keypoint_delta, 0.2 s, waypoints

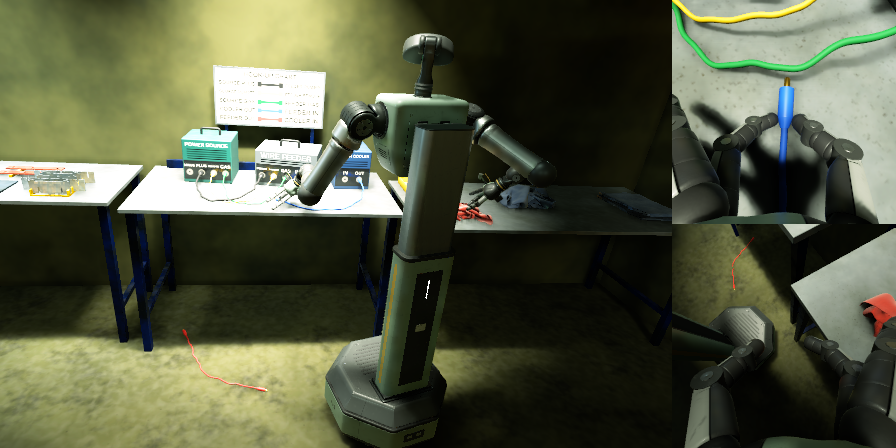R 669 694 1853, -62 75 23, 35 -1 94, 43, tips 0 -31 144, 23 101 131, 0 30 146, -23 100 131. L -210 802 2041, -52 78 36, 56 -2 83, 14, tips 0 18 145, 23 -103 129, 0 -14 147, -23 -103 129. Base. Camera 1669, 3 41 91, 100 -7 0

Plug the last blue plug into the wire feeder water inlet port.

R500500500498500496501500504t500500500i500502498m500500500r500503497 L504501496493502487509501510t500499500i500501500m500501500r500500500 B500500500
